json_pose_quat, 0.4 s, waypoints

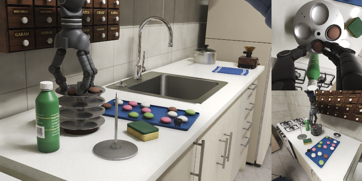R 769 -316 1066, 0 0 -100, -98 22 0, 39, tips 0 -31 176, 15 31 178, -15 30 178. Camera 501 608 1307, 7 -96 -25, -100 -9 4
{"arm": {"position": [0.769, -0.316, 1.066], "rotation": [0.001, 0.624, -0.781, -0.002], "gripper": 0.039, "thumb": [0.000, -0.031, 0.176], "index": [0.015, 0.031, 0.178], "middle": [-0.015, 0.030, 0.178]}}

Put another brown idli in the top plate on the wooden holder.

{"arm": {"position": [0.763, -0.323, 1.095], "gripper": 0.042, "thumb": [0.000, -0.033, 0.176], "index": [0.015, 0.032, 0.178], "middle": [-0.015, 0.032, 0.178]}}
